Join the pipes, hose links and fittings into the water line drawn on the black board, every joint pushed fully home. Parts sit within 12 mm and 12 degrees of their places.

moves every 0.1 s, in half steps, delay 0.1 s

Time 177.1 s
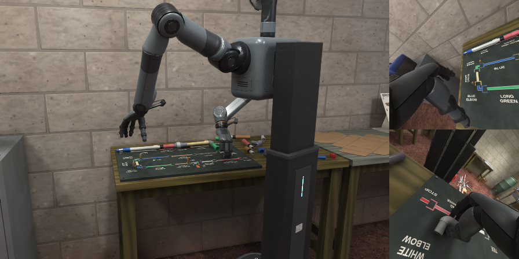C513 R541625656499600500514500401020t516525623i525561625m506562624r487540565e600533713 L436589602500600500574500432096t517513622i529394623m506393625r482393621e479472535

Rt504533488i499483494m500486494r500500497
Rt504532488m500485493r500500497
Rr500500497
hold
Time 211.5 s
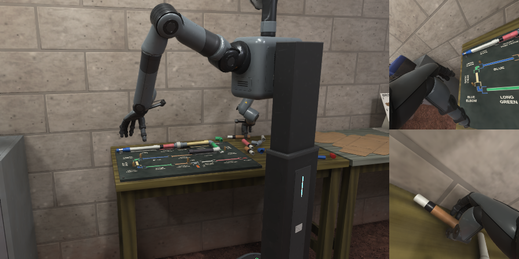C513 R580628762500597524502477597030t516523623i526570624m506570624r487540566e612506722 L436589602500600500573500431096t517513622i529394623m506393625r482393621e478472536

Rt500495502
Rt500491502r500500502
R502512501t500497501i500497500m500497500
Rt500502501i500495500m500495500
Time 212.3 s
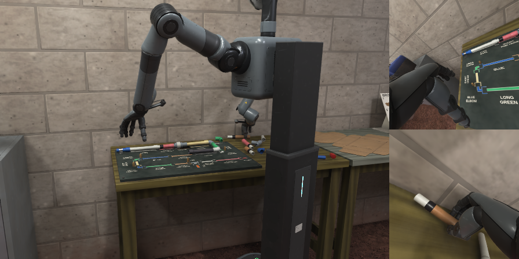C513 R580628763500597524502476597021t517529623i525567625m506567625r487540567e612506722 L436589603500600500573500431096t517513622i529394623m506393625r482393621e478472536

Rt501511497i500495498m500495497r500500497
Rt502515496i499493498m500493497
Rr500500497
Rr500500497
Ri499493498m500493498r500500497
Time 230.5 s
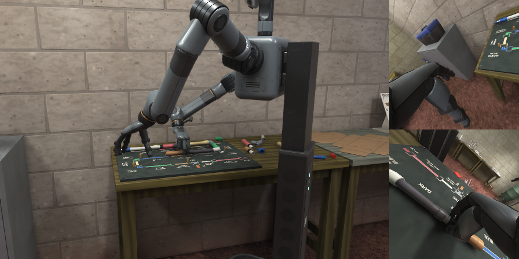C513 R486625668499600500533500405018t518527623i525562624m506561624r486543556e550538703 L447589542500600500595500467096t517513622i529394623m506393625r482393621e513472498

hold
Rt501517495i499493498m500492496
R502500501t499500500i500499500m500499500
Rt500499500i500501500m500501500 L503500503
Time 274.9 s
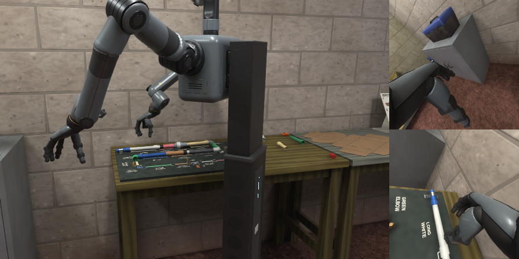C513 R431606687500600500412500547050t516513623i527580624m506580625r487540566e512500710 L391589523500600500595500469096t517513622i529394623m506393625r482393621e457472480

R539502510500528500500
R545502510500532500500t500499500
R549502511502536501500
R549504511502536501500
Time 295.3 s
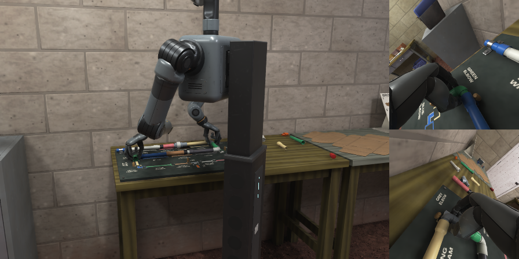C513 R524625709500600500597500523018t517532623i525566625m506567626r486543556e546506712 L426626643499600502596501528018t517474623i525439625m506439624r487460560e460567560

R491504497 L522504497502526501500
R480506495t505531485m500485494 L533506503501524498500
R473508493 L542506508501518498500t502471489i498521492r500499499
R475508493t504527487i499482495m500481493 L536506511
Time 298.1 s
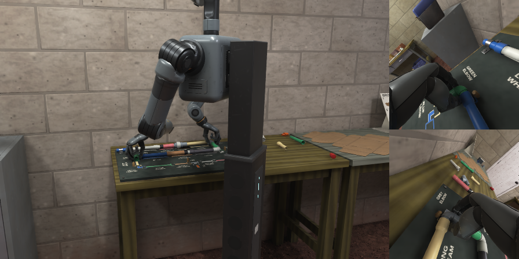C513 R523625708499600500597501522017t517535622i525568626m506568627r486543556e546506712 L427626643500600500596500527019t516474623i525438625m506438625r486457557e460567560

R504494501t500499500i500501500m500500499 Lt500502499i500499499m500499499
R504496501t500499500i500501500m500500499 Lt500502499i500499499m500499499
R504496499t500495500i500504500m500504499r500499502 L503498499t500505500i501494499m500494499r500501501
R504492499t500486501i501508499m500509498r500499505 L502492501t500509500i501487499m500488499r500501505
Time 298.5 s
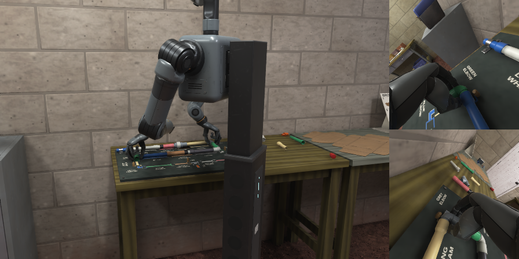C513 R524625709499600500597501523023t517531622i526571626m506571627r486543556e546506712 L428626643500600500596500528024t516476623i525435625m506435625r486457557e461567560

R504484499t500480501i501509499m500510498r500499505 L502482501t501513501i502481499m500483500r500503507
R503468499500506500500t500481500m500506499r500499505 L499464497r500502507
R504456499500512500500t500492500i500502500m500502500r500499505 L495446490500502500500t500505500i501494500r500501505
R508460501500520500500t500501500r500499504 L490430469500504500500m500498500e478500467
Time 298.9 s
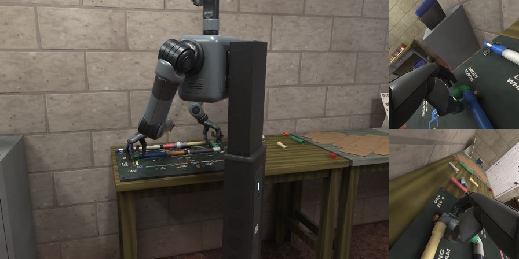C513 R525621709499600500598501521051t517512623i527580625m506581625r487542562e549502711 L428622643500600500596500528054t517488624i527417624m506418624r487460563e460567559

R515472501500530500500m500499500r500499503 L484424450498506499500
R516484502500534500500 L477432433498510499500r500500501
R518494504500534500500 L474446419500512500500
R519498507500534500500 L471460409499512502500e481494404
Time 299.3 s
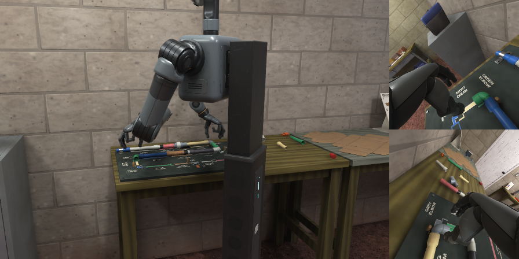C513 R527614709499600500600501501051t517513623i527580625m506580625r487540566e553497710 L425606633500600500597500523056t516489623i527417624m506417624r487460566e456567548

R519500507500534500500 L469472402499514502500e484486397
R518500504500534500500 L469480402498514499500e491480393
R519500507500536500500 L470484400498514499500e498472391
R521500507500536500500 L470488400500514500500e503464389
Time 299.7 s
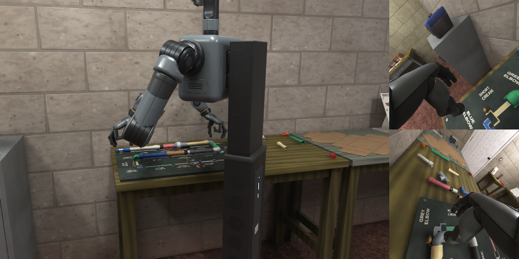C513 R531614711499600501597501475050t517513623i527580625m506580625r487540567e555496710 L418600612500600500599500513056t516489623i527417624m506417624r487460567e453565526

R518500509500534500500 L470488400500514500500e508454388
R518500509500534500500 L469486402499514502500e512444394
R520498509500534500500 L468488399497514501500e518430396
R520498509500534500500 L469488402498514499500e520418401
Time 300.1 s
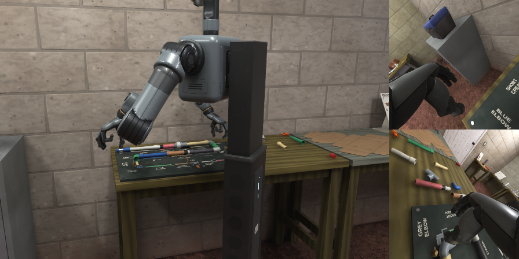C513 R535614713500600501586501449050t517513623i527580625m506580625r487540567e557495709 L411597590500600500600500502056t516489623i527417624m506417624r487460567e455555501

R519500511500534500500 L469488402500514500500
R519500511500536500500 L470488400500514500500
R519500511500536500500 L470486400499514502500
R519500513500534500500 L469486402499514502500e526374439
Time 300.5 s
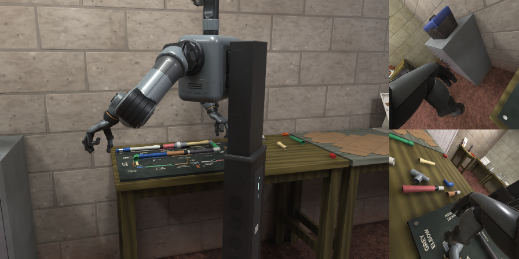C513 R540614715500600501570500428050t517513623i527580625m506580625r487540567e560494708 L405594568500600500600500491056t516489623i527417624m506417624r487460567e461534480

R519500513500534500500 L471488403498516499500
R517500512500532500500 L469488402498516499500
R515500512500526500500 L468488404500514500500
R508500507500514500500 L471488409500512500500
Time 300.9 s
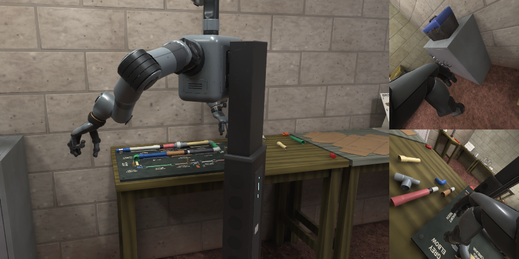C513 R544614718501600500548500413050t517513623i527580625m506580625r487540567e561493707 L398591546500600500598500479056t516489623i527417624m506417624r487460567e467507470

Re500502500 L472488412499512502500e551480486
L476490424499510502500e549498488
L483494441498506499500e534500493
L490496469498504499500
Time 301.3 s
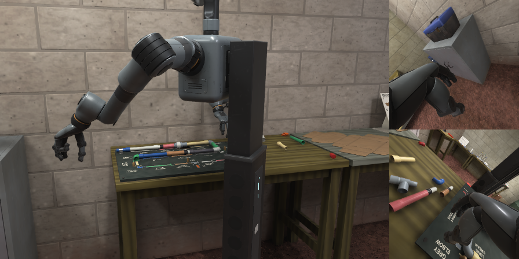C513 R545614719501600500543500410050t517513623i527580625m506580625r487540567e562493707 L392589527500600500595500470056t516489623i527417624m506417624r487460567e477500467

hold
hold
hold
B500500499
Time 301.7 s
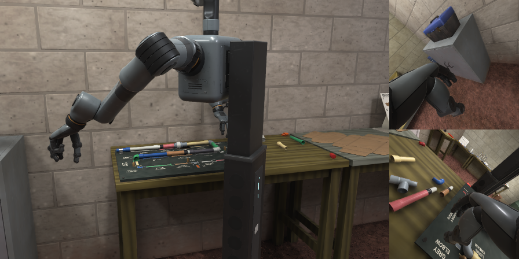C513 R545614719501600500543500410050t517513623i527580625m506580625r487540567e562493707 L391588523500600500595500468056t516489623i527417624m506417624r487460567e478499467

B500500491
B500500477
R502500501 L499500502 B500500459
R504500499 B500500445
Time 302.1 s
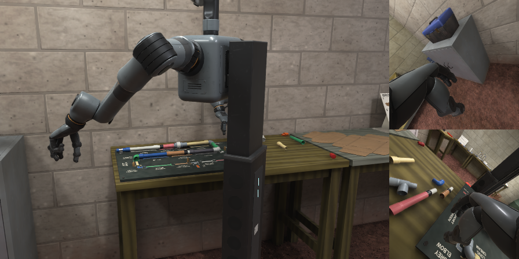C513 R548614718501600500541500409050t517513623i527580625m506580625r487540567e565494706 L389588527500600500594500466056t516489623i527417624m506417624r487460567e475499468

R504500499500502500500 B500500437
L501500503 B500500433
R502500501 B500500433
B501500436
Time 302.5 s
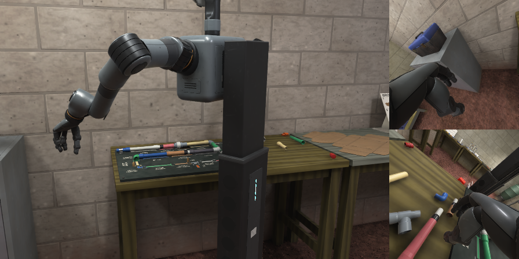C513 R574614712501600500522500403050t517513623i527580625m506580625r487540567e588493697 L382588554500600500586500449056t516489623i527417624m506417624r487460567e455500480

B501500444
B501500457
R498500499 L501500498 B501500471
B501500487
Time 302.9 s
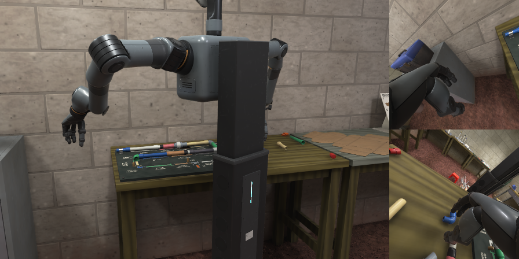C513 R596614702501600500505500400050t517513623i527580625m506580625r487540567e607493685 L379588580500600499576500435056t516489623i527417624m506417624r487460567e439500494

R496498501 L499500496
hold
hold
hold
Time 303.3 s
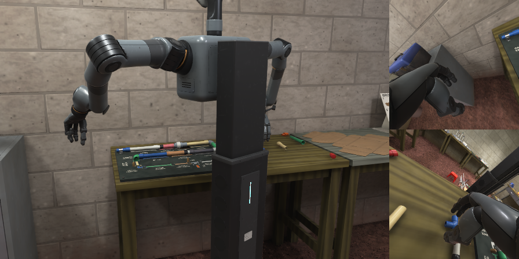C513 R598614701501600500503500400050t517513623i527580625m506580625r487540567e609493683 L379588582500600500575500433056t516489623i527417624m506417624r487460567e437499496

hold
hold
hold
R508500503500512500500
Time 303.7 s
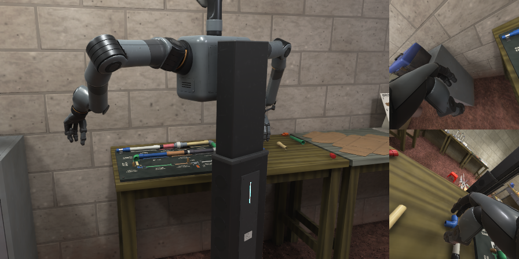C513 R598614701501600500503500400050t517513623i527580625m506580625r487540567e609493683 L379588582500600500575500433056t516489623i527417624m506417624r487460567e437500496

R518500504500524500500
R523500506500530500500
R525500507500534500500
R525500507500536500500
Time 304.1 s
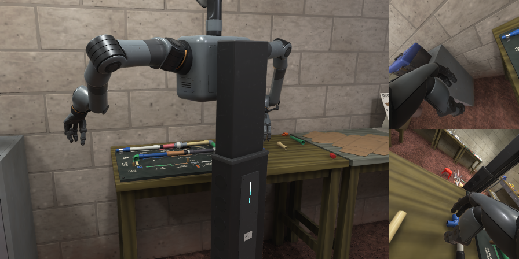C513 R601614702501600500488500401050t517513623i527580625m506580625r487540567e610493683 L379588582500600500575500433056t516489623i527417624m506417624r487460567e437500496

R525500509502534501500
R525500509502534501500
R526500509500536500500
R526500509500536500500
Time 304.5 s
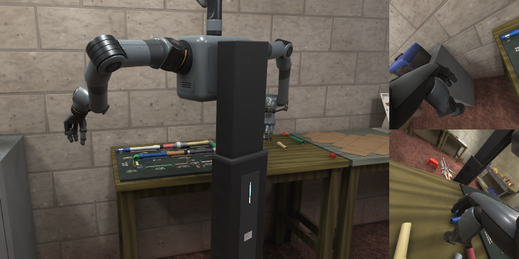C513 R607614704500600500462500408050t517513623i527580625m506580625r487540567e611494681 L379588582500600500575500433056t516489623i527417624m506417624r487460567e437500496

R526500509500534500500
R526500509501534498500
R526500511501534498500
R528500512502534501500
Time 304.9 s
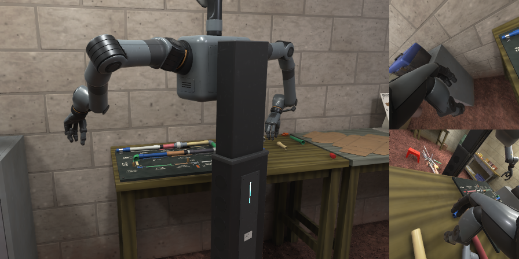C513 R613614706501600499438500421050t517513623i527580625m506580625r487540567e612495680 L379588582500600500575500433056t516489623i527417624m506417624r487460567e437500496

R528500512502536501500
R530500513500536500500
R529500514500534500500
R529500514500534500500
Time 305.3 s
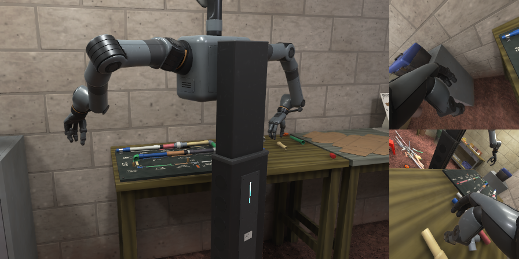C513 R619614709500600499419500441050t517513623i527580625m506580625r487540567e613498679 L379588582500600500575500433056t516489623i527417624m506417624r487460567e437500496

R529500514501534498500
R527500514503534499500
R526504511502530501500
R518510509500522500500
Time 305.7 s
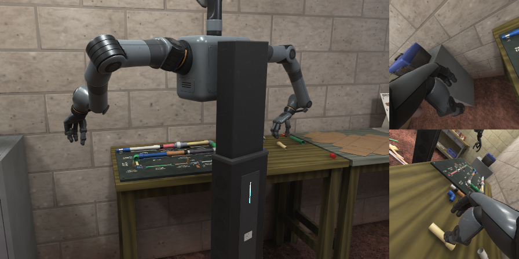C513 R626614712500600500407500464050t517513623i527580625m506580625r487540567e614500678 L379588582500600500575500433056t516489623i527417624m506417624r487460567e437499496

R511516506501514498500
R507514505501508498500
R504508501
R502502501
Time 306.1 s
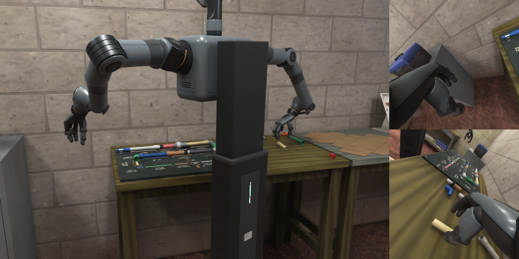C513 R629617714500600500403500476050t517513623i527580625m506580625r487540567e615504678 L379588582500600500575500433056t516489623i527417624m506417624r487460567e437500496

R500502500500500500500
hold
R500500500
hold
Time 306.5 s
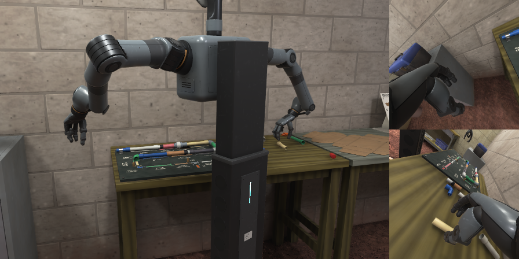C513 R629617714500600500403500477050t517513623i527580625m506580625r487540567e615505678 L379588582500600500575500433056t516489623i527417624m506417624r487460567e437500496

hold
R499516502t500505501i500495500m500495500
R501532503502500501500
R501540503t500504500i499494500m500495500
R501542503t500504500i499493500m500495500
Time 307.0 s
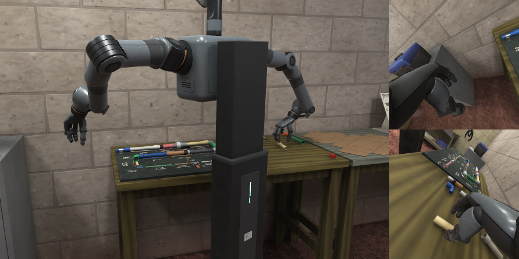C513 R629622714500600500403500477042t517517624i526576625m506576625r487540567e615509678 L379588582500600500575500433056t516489623i527417624m506417624r487460567e437500496

R500536500t500505500i499494500m500495500
R500526500i499493500m500495500
R500516500t500505500i499493500m500495500
R500508500t500505500i499493500m500495500
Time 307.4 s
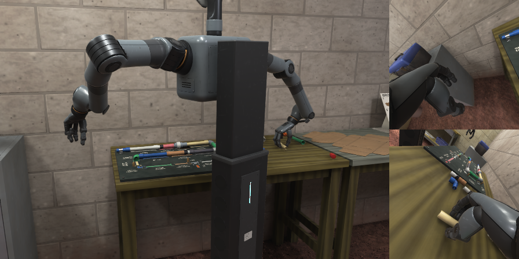C513 R629629714500600500403500477030t517522624i525567625m506570625r487540567e613518677 L379588582500600500575500433056t516489623i527417624m506417624r487460567e437500496

R500504500t500506500i499493500m500495500
Rt500506500i499493500m500495500
Rt500507499i499492499m500495499
Rt500502499i500497499m500494500
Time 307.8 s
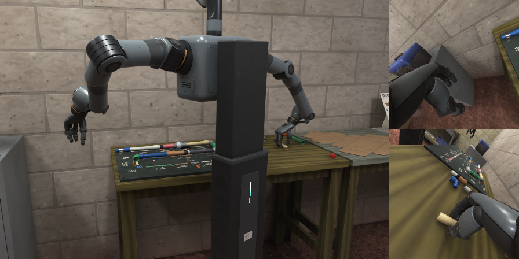C513 R629629714500600500403500477018t517527624i525560626m506563625r487540567e613520677 L379588582500600500575500433056t516489623i527417624m506417624r487460567e437499496

Rm500497500
Rt501515496i499491497m500496498r500500499
Rt503527491i499485495m500492495r500500497
Rt504536486i498481492m500487493
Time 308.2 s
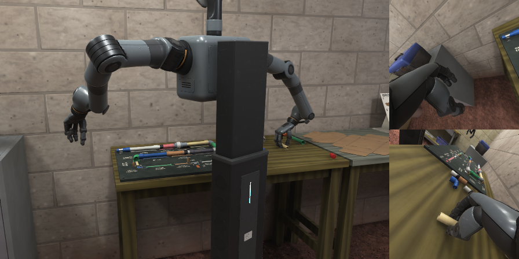C513 R629629714500600500403500477015t517528624i524558625m506561624r487540566e613520677 L379588582500600500575500433056t516489623i527417624m506417624r487460567e437500496

Rt504533487r500500497
Ri498480492r500500497
Rt505532487r500500497
Rr500500497
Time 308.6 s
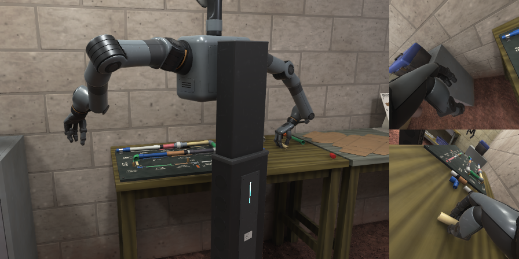C513 R629629714500600500403500477013t516530623i524558625m506560624r487540562e613520677 L379588582500600500575500433056t516489623i527417624m506417624r487460567e437500496

R500496500
R496474499500498500500r500501497
R486450497500494500500e503428516
R465436492500484500500
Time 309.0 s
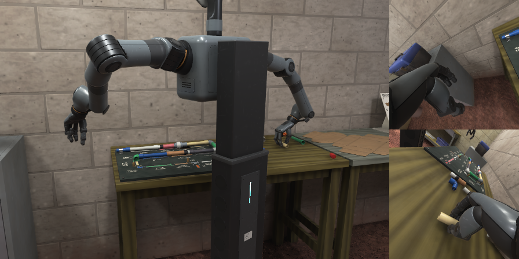C513 R628626714500600500403500475013t516530623i524558626m506560624r487541558e614516677 L380588583500600500575500433056t516489623i527417624m506417624r487460567e437500496

R446436485500472500500t506532487r500501499
R435452481500466500500
R428470481499464502500
R426484480497464501500
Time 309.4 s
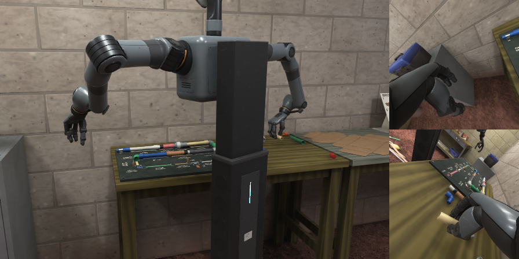C513 R616614711501600501410501456013t516530623i524558626m506560624r487542557e614497679 L379588582500600500575500433056t516489623i527417624m506417624r487460567e437500496

R426492480497462501500
R428498481499462502500
R428500481499464502500
R427500478498464499500
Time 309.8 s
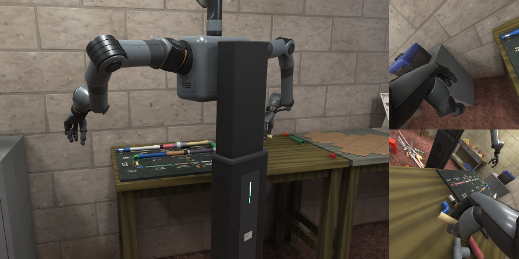C513 R600613706500600501427501432013t516530623i524558626m506560624r487542557e612491680 L379588583500600500575500433056t516489623i527417624m506417624r487460567e437500496

R427500478498464499500
R428500481499464502500
R428500481499464502500
R429500479498464499500
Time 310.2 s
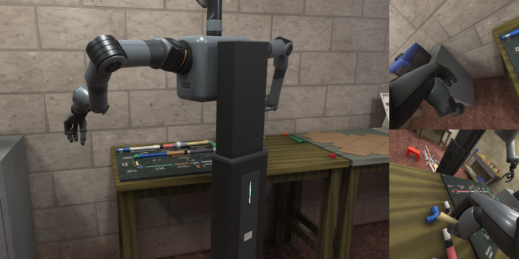C513 R584613702500600501448501414013t516530623i524558626m506560624r487542557e611492681 L379588582500600500575500433056t516489623i527417624m506417624r487460567e437500496

R426500480498464499500
R428500481500464500500
R428500481500464500500
R429500479498464499500
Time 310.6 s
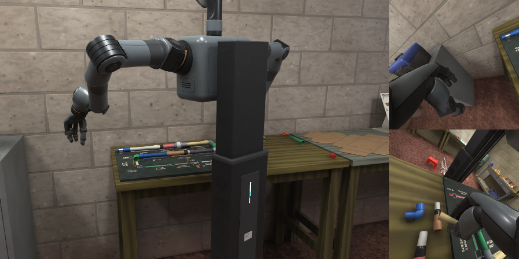C513 R568613697500600501474501403013t516530623i524558626m506560624r487542557e608495685 L379588582500600500575500433056t516489623i527417624m506417624r487460567e437500496

R428498481499464502500e467522528
R428500481499464502500e463524532
R428500481500464500500
R435500481498466499500
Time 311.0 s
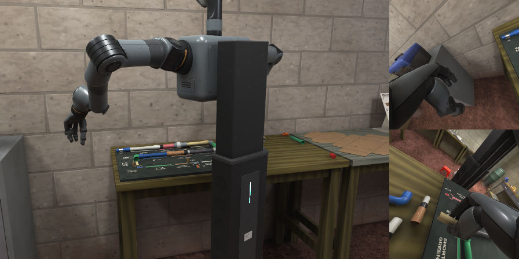C513 R552613692500600500502500400013t516530623i524558626m506560624r487542557e601501691 L379588582500600500575500433056t516489623i527417624m506417624r487460567e437499496

R444498484500472500500
R467500491500484500500
R491500497
hold
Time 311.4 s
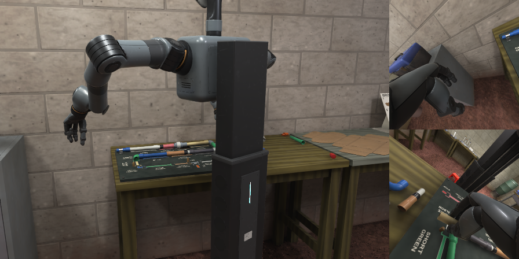C513 R542613690500600500519500402013t516530623i524558626m506560624r487542557e594506696 L379588582500600500575500433056t516489623i527417624m506417624r487460567e437500496

R502500501
B500500501
B500500507
B500500519
